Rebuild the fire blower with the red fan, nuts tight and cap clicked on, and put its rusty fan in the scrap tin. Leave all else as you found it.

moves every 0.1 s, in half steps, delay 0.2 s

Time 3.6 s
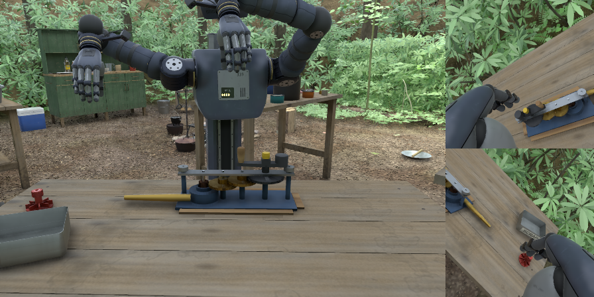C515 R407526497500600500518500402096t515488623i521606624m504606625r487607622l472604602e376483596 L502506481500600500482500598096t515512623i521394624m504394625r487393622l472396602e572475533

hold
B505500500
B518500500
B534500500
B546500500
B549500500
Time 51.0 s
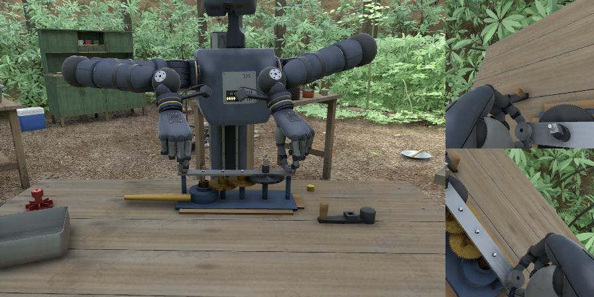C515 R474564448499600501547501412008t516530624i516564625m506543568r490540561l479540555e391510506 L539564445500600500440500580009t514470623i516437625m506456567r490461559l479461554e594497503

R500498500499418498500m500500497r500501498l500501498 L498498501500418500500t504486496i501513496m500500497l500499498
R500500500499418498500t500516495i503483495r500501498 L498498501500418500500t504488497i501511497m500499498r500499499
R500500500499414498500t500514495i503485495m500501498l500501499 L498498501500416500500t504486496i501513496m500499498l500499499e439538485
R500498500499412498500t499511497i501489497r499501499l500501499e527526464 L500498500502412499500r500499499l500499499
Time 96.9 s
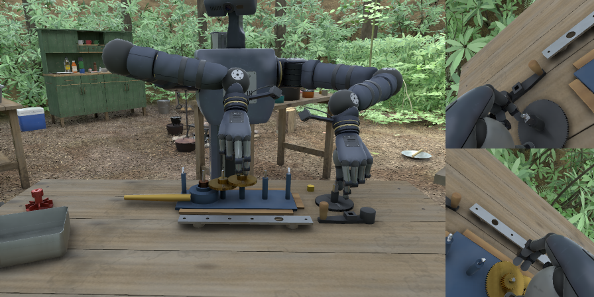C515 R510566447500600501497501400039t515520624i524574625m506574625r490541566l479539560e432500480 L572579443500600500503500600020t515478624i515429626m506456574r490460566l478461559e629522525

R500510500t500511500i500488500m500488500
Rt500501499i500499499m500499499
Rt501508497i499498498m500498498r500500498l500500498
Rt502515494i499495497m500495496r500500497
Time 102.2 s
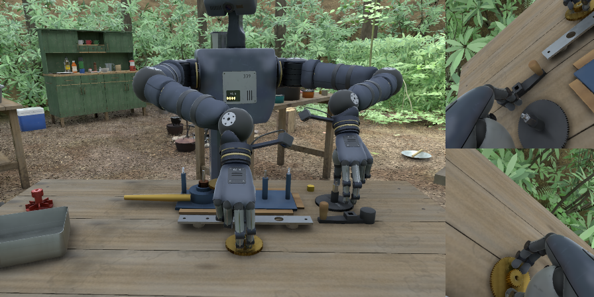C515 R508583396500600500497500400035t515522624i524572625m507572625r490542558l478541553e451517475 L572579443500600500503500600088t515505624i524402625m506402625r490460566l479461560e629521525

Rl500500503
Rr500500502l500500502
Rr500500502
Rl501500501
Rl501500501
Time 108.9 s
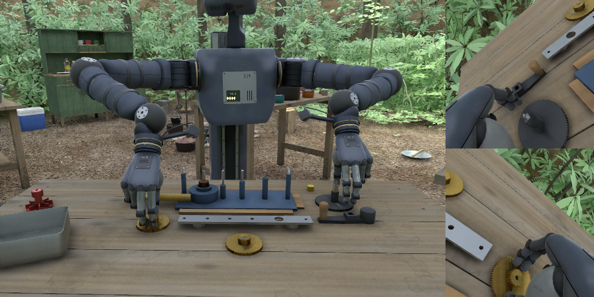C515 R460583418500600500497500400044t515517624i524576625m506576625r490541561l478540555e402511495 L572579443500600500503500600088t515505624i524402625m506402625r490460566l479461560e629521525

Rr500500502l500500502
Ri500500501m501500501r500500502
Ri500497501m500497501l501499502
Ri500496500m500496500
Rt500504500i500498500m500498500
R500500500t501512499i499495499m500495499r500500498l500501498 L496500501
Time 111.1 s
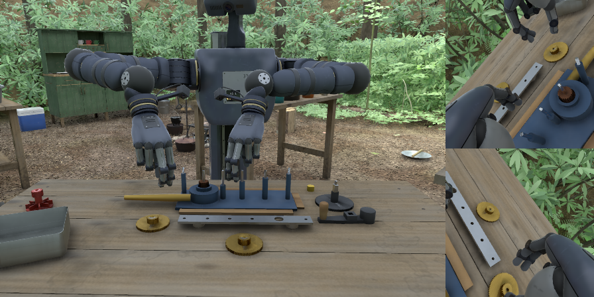C515 R465562423500600500543500410039t515520625i524574626m506574625r491540566l479539560e397505500 L503565446501600500540499592088t515505624i524402625m506402625r490460566l479461560e588515499

L429486505499512503500
L452490503498508501500
L477494502
hold
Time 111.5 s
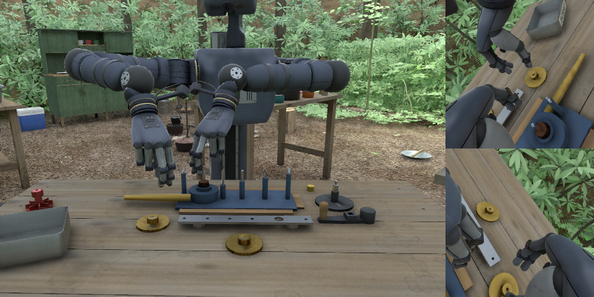C515 R465562423500600500543500410039t515520625i524574626m506574625r491540566l479539560e397505500 L487562447501600500548499588088t515505624i524402625m506402625r490460566l479461560e575514496

L500498500
hold
L500502500
L500516500
L500532500
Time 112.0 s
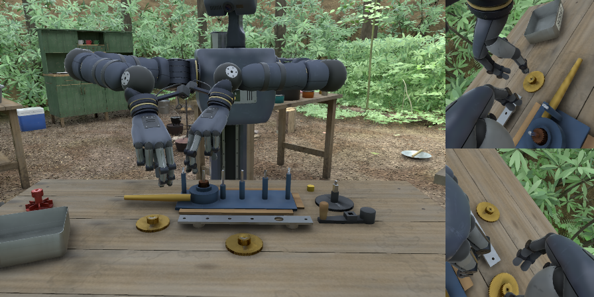C515 R465562423500600500543500410039t515520625i524574626m506574625r491540566l479539560e397505500 L486561447501600500548500588088t515505624i524402625m506402625r490460566l479461560e574514496

L500548500
L499556498
L499554498501502502500
L500548500t500494500i500505500m500504500
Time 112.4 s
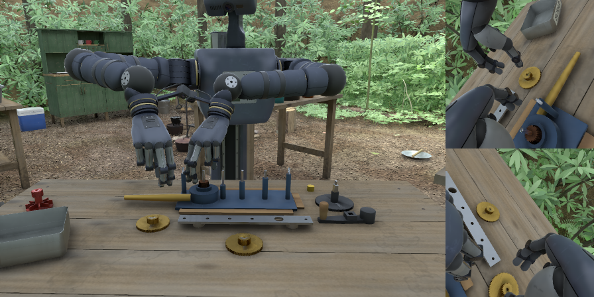C515 R465562423500600500543500410039t515520625i524574626m506574625r491540566l479539560e397505500 L486570447500600500548500588088t515505624i524402625m506402625r490460566l479461560e574518496

L501534502t500487500i500513500m500512500
L501524502t500487500i500513500m500512500
Lt500494500i500506500m500511500
L500504500t500498500i500501500m501500500
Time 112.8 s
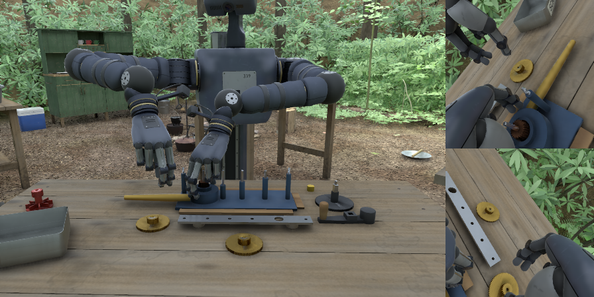C515 R465562423500600500543500410039t515520625i524574626m506574625r491540566l479539560e397505500 L486578447500600500549500587069t515496624i524412625m506411625r490460566l479461560e574523496

Lt501493501i500503501m500501500r500500499l500500499
Lt501488500i499505500m500502499r500500497l501500497
hold
Lm500503500r500500497l501500497
L500498500t501490500m500504500r500500497
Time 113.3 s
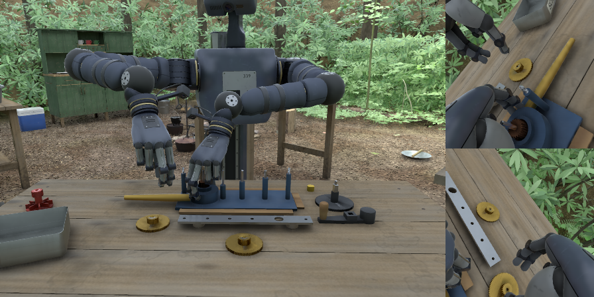C515 R465562423500600500543500410039t515520625i524574626m506574625r491540566l479539560e397505500 L486579447500600500549500587068t515495624i524412625m506412625r490460564l479461558e574523496

L500486500r500500497l500500498
L499474498r500500497l500500498
L500464500
L500460500r500499497l500499498
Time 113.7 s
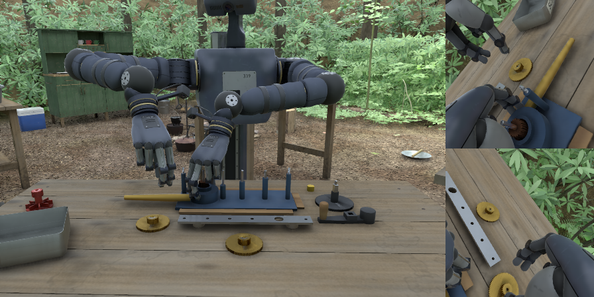C515 R465562423500600500543500410039t515520625i524574626m506574625r491540566l479539560e397505500 L486577447500600501548499587068t515495624i523412625m506412625r490460561l479461555e574522496

L500462500
L500462500
L501464502r499499498l500499498
L501464502
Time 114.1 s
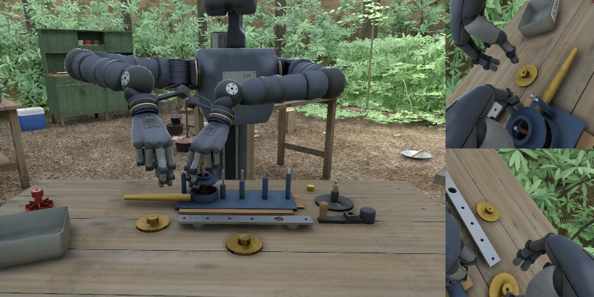C515 R465562423500600500543500410039t515520625i524574626m506574625r491540566l479539560e397505500 L486570447500600500548500588068t515495624i523412625m506412625r491459558l479460553e574517496

L500462500
L503462501r500498499l500499500
L518464508
R503500503 L539466519e543488505
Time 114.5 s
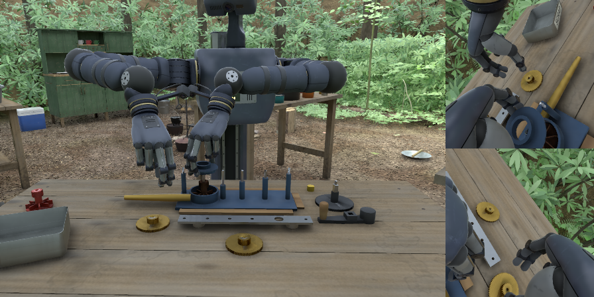C515 R465562423500600500543500410039t515520625i524574626m506574625r491540566l479539560e397505500 L486562447500600500548500587068t515495624i523412625m506412625r490458556l478459551e575513496

R515498516 L566482533
R529498532 L585502543
R548498553 L591514549
R562498568 L586518547
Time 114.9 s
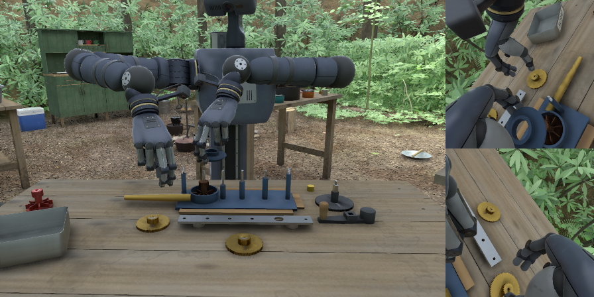C515 R467562425500600500543500410039t515520625i524574626m506574625r491540566l479539560e397505501 L496557452500600500548500588068t515495624i523412625m506412625r490457556l478458551e588512499

R568498577 L567516537
R564500574 L546512525
R550502558e513490489 L522506513
R534502539e510486492
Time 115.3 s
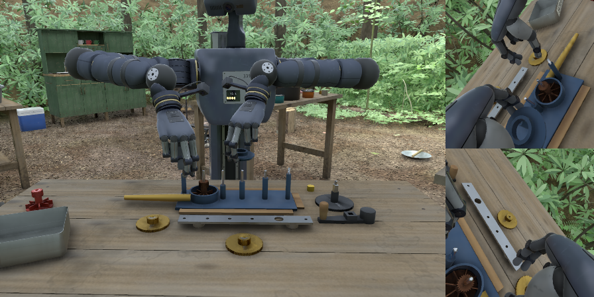C515 R480561440500600500543500410039t515520625i524574626m506574625r491540566l479539560e398504500 L512560461499600500548500588068t515495624i523412625m506412625r490457556l478458551e604514505

R516500520e507492495
hold
hold
hold
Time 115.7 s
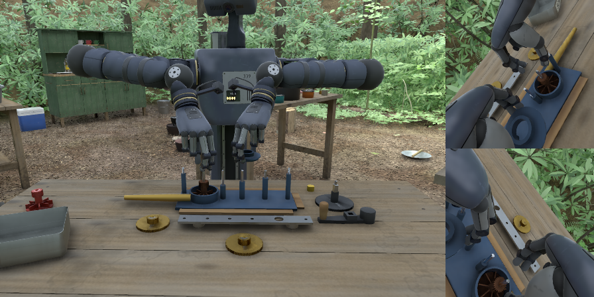C515 R485561447500600500543500410039t515520625i524574626m506574625r491540566l479539560e400502498 L514561462500600500548500587068t515495624i523412625m506412625r490457556l478458551e604514505

R503520501
R503544503
R503560503
R501560502t500506500i500495500m500496500
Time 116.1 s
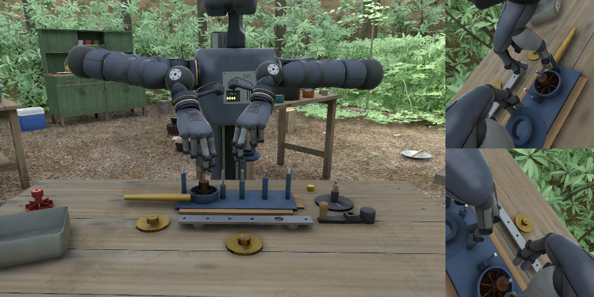C515 R486566447500600500543500410039t515520625i524574626m506574625r491540566l479539560e400504498 L514561462500600500548500587068t515495624i523412625m506412625r490457556l478458551e604514505

R501548502t500507500m500495500
R499532503i500494500m500495500
R499516503t500505500i500494500m500495500
R500504500t500505500i500494500m500495500
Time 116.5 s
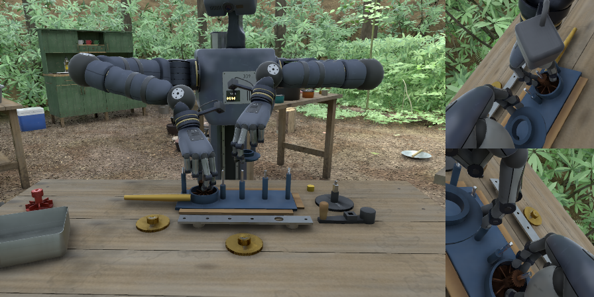C515 R486576447500600501543501410028t515526625i524569626m506569625r491540566l479539560e401509496 L514561462500600500548500587068t515495624i523412625m506412625r490457556l478458551e604514505

Rt500505500i500494500m500495500
Rt500505500i500494500m500495500
Rt500500499i500494500m500495500
Rt500502499i500498499m500499500
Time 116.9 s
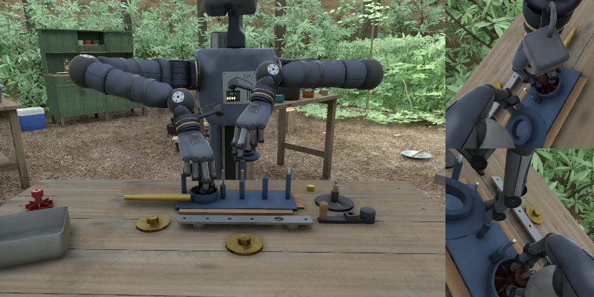C515 R486577447500600500543500410017t515530625i524562626m506563625r491540566l479539560e401509496 L514561462500600500548500587068t515495624i523412625m506412625r490457556l478458551e604514505

Rt501512497i499494498m500496498r500500499l500500499
Rt502523493i498490496m500492496r500500497l500500497
Rt503529489i497486495m499489495l501500497
Rm499489495r500500497l501501497
R501486497i497485495m499489495r499500497l501501498
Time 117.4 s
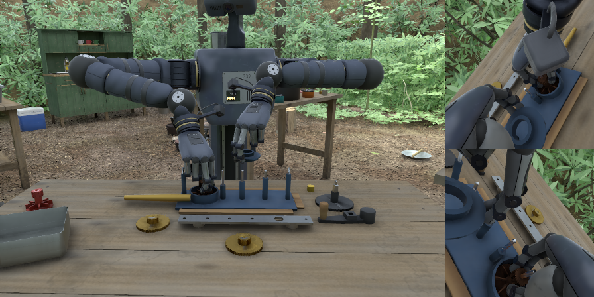C515 R486577448500600501543501410012t515534624i524560625m506561625r491540564l479539558e401509496 L514561462500600500548500587068t515495624i523412625m506412625r490457556l478458551e604514505

R501470497m500491496l500500498
R501456497r500500497l500500498e498476505
R501448497
R501448497i497486494r500501497l500501498
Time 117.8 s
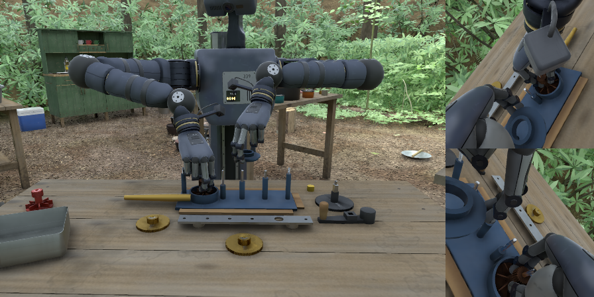C515 R486576448500600501543501410008t515535624i524559626m505559624r490540561l479540555e401508496 L514561462500600501548500587068t515495624i523412625m506412625r490457556l478458551e604514505

R501442497
R501440497 L501498502
R501444497r500501499l500501498
R502452499
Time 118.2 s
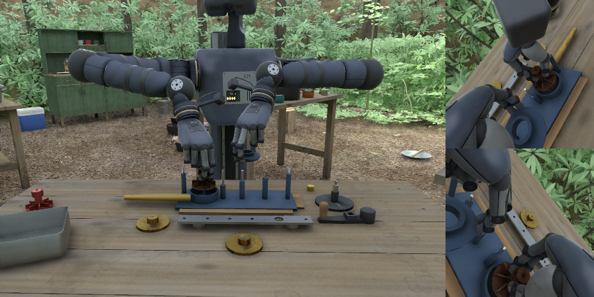C515 R486566448500600501543501410008t515535624i524558625m506558624r490541558l478541552e400504498 L514561462500600501548500587068t515495624i523412625m506412625r490457556l478458551e604514505

R500456500
R500456500t502522491r499501499
R499460503e501484504
R490462497e498486507
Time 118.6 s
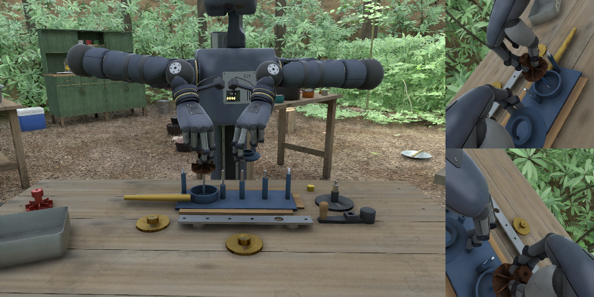C515 R486556447500600500543500410006t515537623i524558625m506558624r490542557l478542551e400501499 L514561462500600500548500587068t515495624i523412625m506412625r490457556l478458551e604514505

R475464486500502500500e490488514
R453474473502506499500e482500520 Lt500491501i501506501m499504500
R431492460502508499500e475510524
R415506451500510500500e470516528
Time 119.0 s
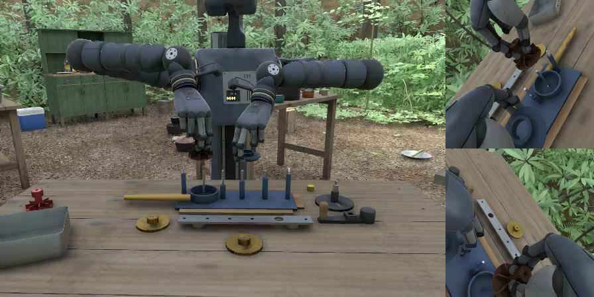C515 R483549445500600500542500409006t515537623i524558625m506558624r490542556l478542551e398499502 L514561462500600501548500587068t515495624i524412625m506412625r490457556l478458551e604514505

R409514447498510501500e472518528
R409518447500510500500e477520524
R410518449500512500500e482518520
R410518449500512500500e485516516
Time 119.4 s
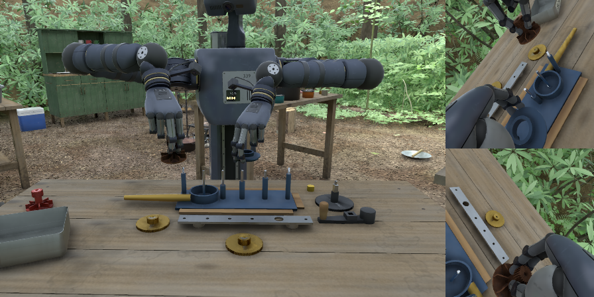C515 R465550434500600501535501406006t515537623i524558625m506558624r490542556l478542551e392502507 L514561462500600500548500587068t515495625i525412626m505412625r490457556l478458551e604514505

R410516449498510501500e491510510
R409516447498510501500e494510507
R409518447500512500500e498510501
R410518449500512500500e502508495 Lt501490500i498505500m501503500
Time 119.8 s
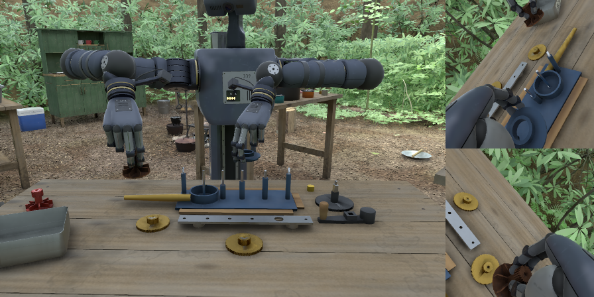C515 R446554422501600501528501404006t515537623i524558625m506558624r490542556l478542551e390505510 L514561462500600500548500587068t515495625i525412626m505412625r490457556l478458551e604514505

R412516448498510501500
R410516449499510503500
R409516447499512503500
R412518448500512500500
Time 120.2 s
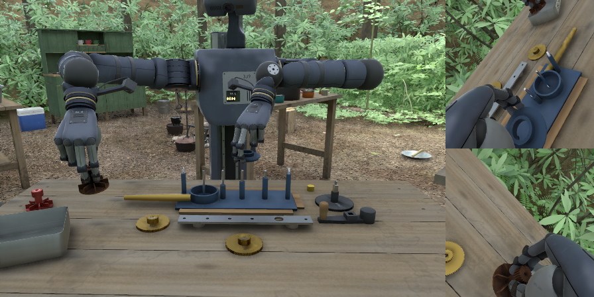C515 R427558411501600501520501402006t515537623i524558625m506558624r490542556l478542551e391507507 L514561462500600500548500587068t515495625i524412626m506412626r490457556l478458551e604514505

R417516450500510500500
R429512459498508501500
R447508469498506501500e522508474
R468504482498504501500e515500484
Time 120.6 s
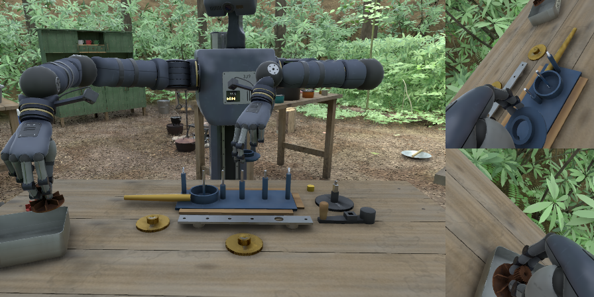C515 R408562399501600501512501401006t515537623i524558625m506558624r490542556l478542551e396510501 L514561462500600500548500587068t515495625i524412626m506412626r490457556l478458551e604514505

R487500494
hold
hold
hold
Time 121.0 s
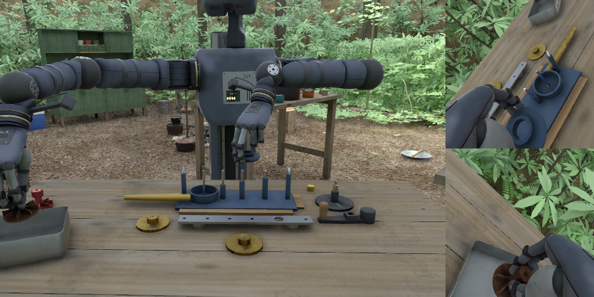C515 R402563396501600501510501400006t515537623i524558625m506558624r490542556l478542551e398510499 L514561462500600500548500587068t515495625i524412626m506412626r490457556l478458551e604514505

R500516500
R500532500
R500546500
R500552500
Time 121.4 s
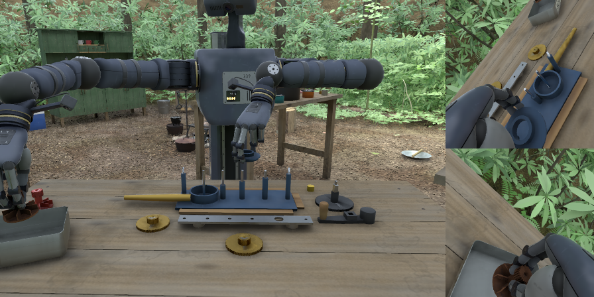C515 R402565396501600501510501400006t515537623i524558625m506558624r490542556l478542551e398512499 L514561462500600500548500587068t515495625i524412626m506412626r490457556l478458551e604514505

R501550502
R501540502
R502528499
R502526499t501516494i498489496m500494497r500501500
